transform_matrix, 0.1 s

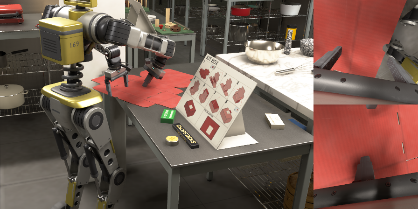R 457 12 817, -37 35 -86, -2 92 38, 0. L 285 41 830, 16 0 -99, -99 -2 -16, 110. Base. Camera -1051 -1400 1583, 69 61 -39, 67 -74 2
right matrix: -0.930 -0.021 -0.366 0.457 -0.159 0.923 0.351 0.012 0.330 0.384 -0.862 0.817; gripper: 0.000
left matrix: 0.020 -0.987 0.160 0.285 -1.000 -0.019 0.004 0.041 -0.001 -0.160 -0.987 0.830; gripper: 0.110
base: 0.000 0.000 0.000

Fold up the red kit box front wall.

right matrix: -0.935 -0.020 -0.355 0.457 -0.151 0.927 0.344 0.011 0.322 0.375 -0.869 0.804
left matrix: 0.020 -0.956 0.294 0.284 -1.000 -0.018 0.009 0.040 -0.003 -0.294 -0.956 0.825
